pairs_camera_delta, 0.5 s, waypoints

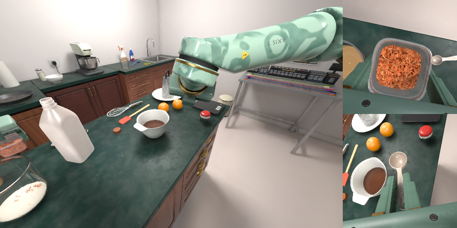R 57 -53 415, 5 17 98, 97 22 -9, 12. L -624 115 473, -29 64 71, 63 -43 65, 76. Base. Head -19 34. Camera 531, 0 -83 -56

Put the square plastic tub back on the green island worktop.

R: position x=+0 y=+0 z=+0 grip=-3 | L: position x=-2 y=+39 z=+47 rotation rx=-0.1 ry=+0.4 rz=+0.2 grip=-2 | base forward=+0 left=+0 turn_left=+0.0 | head pan=+0.1 tilt=+0.0
